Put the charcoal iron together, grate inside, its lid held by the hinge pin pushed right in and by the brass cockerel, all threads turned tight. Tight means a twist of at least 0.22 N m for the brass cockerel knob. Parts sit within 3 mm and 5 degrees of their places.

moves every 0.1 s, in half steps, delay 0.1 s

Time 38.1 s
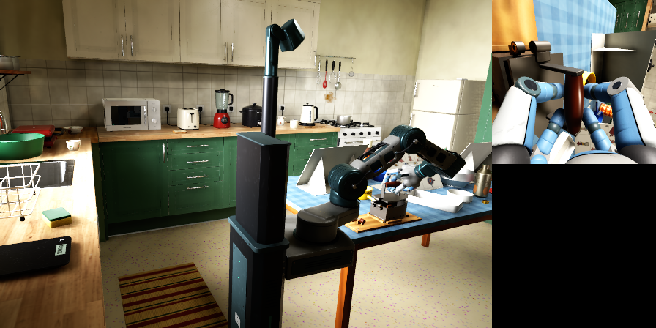C514 R668612629467558574548442566038t500471656i528500656m500528657r471500657e642545555

R500514500m498475487
R498510499m498475487
Rm498475488
Rm498475487
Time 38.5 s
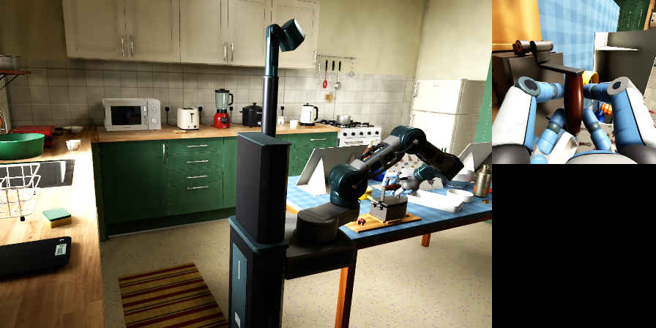C514 R668615629468558575548442566038t500471656i528500656m500528657r471500657e642546556

Rm498475487
Rm498475487
Rm498475488
Rm498475488
R498496499m498475488
Rm498475487r528500486
Rm498475487
Rm498475487r527500486
Rm498475487
Rm498475487
R500502500m498475488
R498508499m497475488
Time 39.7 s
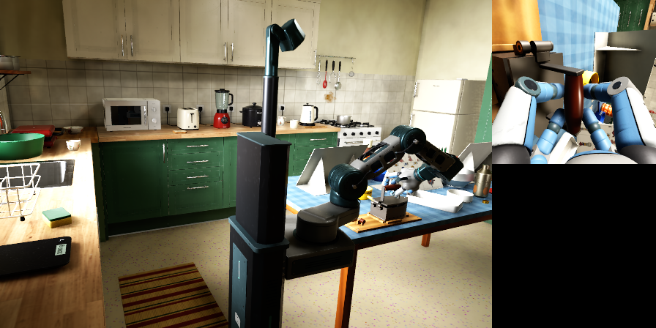C514 R668615629467558574548442566038t500471656i528500656m500528657r471500657e642546556

R499512497m497475487
R499510497m497475487
R501504498m497475487
R500500500498500499500m497475488
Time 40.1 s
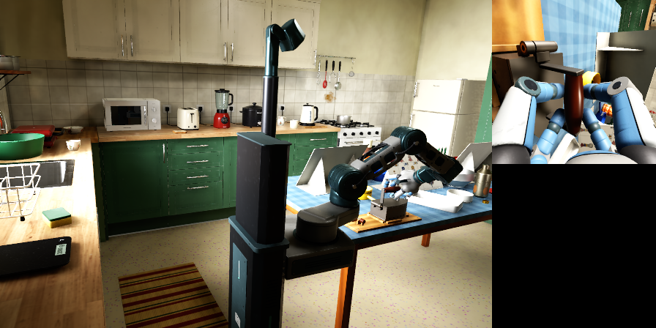C514 R668617629467558575548442566038t500471656i529500656m500528657r471500657e643547556

Rm497475487
Rm497475487
R500504500t500512495i482500492m498481491r521500490
Rt500504499i494500498m499493498r507500498
Rt500499500i501500500m500501500r499500500
Rt500497500i503500500m500503500r497500500
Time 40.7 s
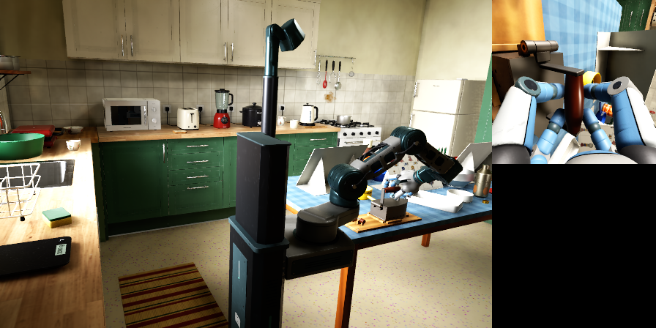C514 R668617629468559574547442566040t500470657i530500657m500529657r470500658e642547556

Rt500495500i505500500m500504500r495500500
R498502499t500489500i510500500m500510500r489500500
Rt500492501i511500501m500511500
Ri506500501m500508500r494500500
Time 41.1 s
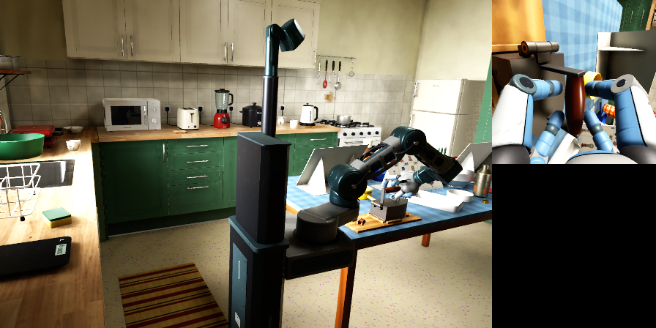C514 R667618629468559574547442566059t500461657i539500657m500538657r461500658e642547556

R501498498m500503500
R507486485i499500500
R514474466499502502500m500499500
R512464444496508507500
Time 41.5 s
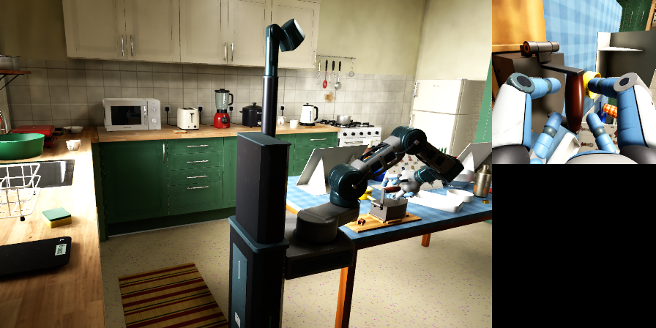C514 R669615625468559574548443566063t500460658i541500658m500541657r459500658e642546554

R502460430493514515500e490464451
R480466423488520523500e477454450
R462478422484524530500
R452484427482524532500
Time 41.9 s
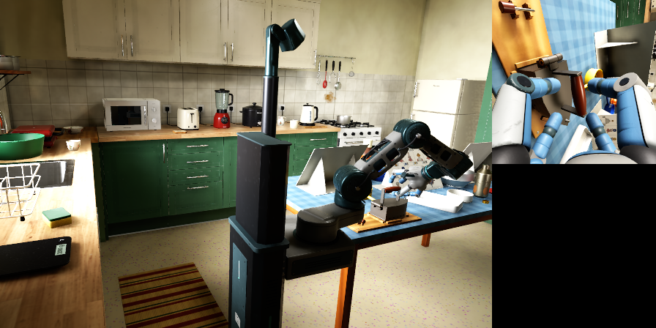C514 R666608609470560574565457562062t500460658i540500657m500541657r459500658e637537544

R452488434484522530500
R463492446488516523500
R473494464491508514500
R486498481496502507500
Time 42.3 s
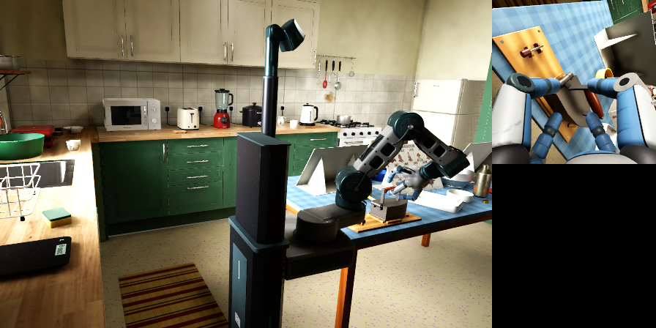C514 R657606598469562572579474556062t500460658i540500657m500541657r459500658e629530539

R494500494
hold
hold
hold
hold
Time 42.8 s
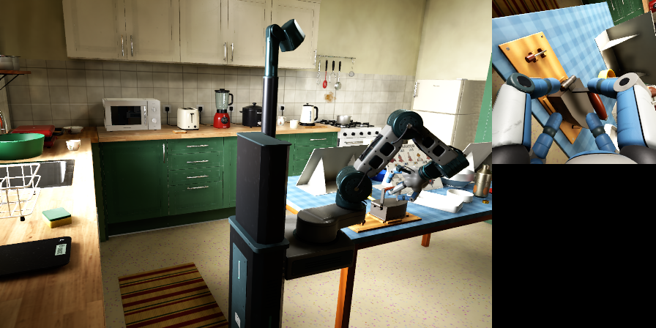C514 R657606597468562572579475556062t500460658i540500657m500541657r459500658e629530538

hold
R502500501
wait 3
Rt500497501i504500501m500503501r496500501
Rt500484504i521500504m500515504r481500503
Rt500470504i555500498m500534504r447500499
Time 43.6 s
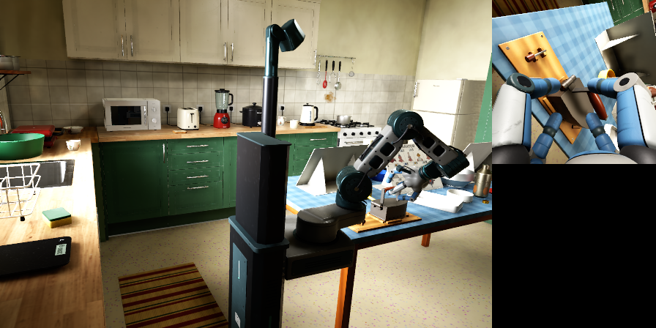C514 R657606597468562572579475556065t500458658i542500658m500542658r458500658e629530538

Rt500460500i570500486m500540501r434500489
Rt500464496i561500478m500538496r443500483
Rt500477496i529500486m500525496
Rt500489497i514500490m500513497r484500490
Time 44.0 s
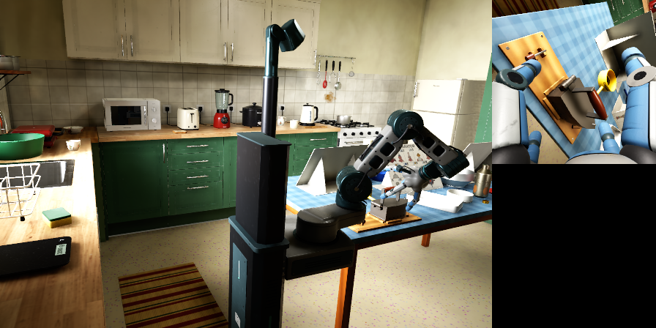C514 R657606597468562572579475556152t500413659i613500647m500585660r391500650e629530538

Rt500496499i508500493r488500490
Ri507500494
R492508497499502502500t500512500m500489500
R480524494498504503500t500512500r498500498
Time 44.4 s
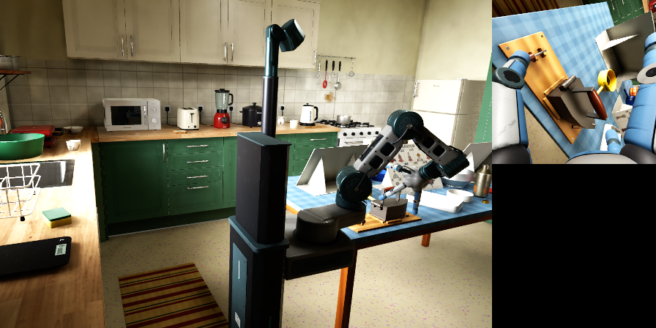C514 R657606597468562572579475556160t500407658i623500639m500593658r377500639e629530538

R469534492496506507500t500511499m500490499
R466540490495508508500t500511499m500491499
R464542489494510510500t500512500m500490499
R461542490493510512500t500513500m500489500
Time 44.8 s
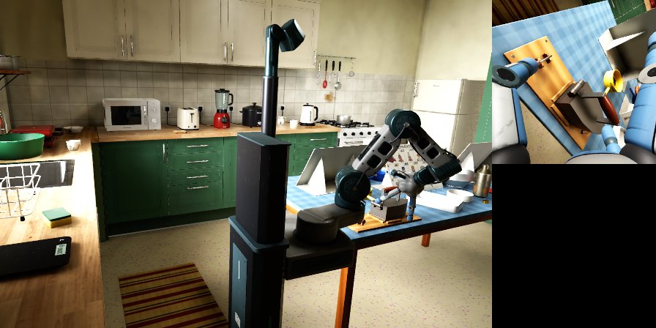C514 R650614595469562572583481553135t500424657i623500638m500579658r376500638e626529538

R461544490490510512500t500513500m500488500
R461544490490512512500t500512500m500488500
R461542490491512514500t500512500m500488500
R461542490493510512500t500512500m500488500
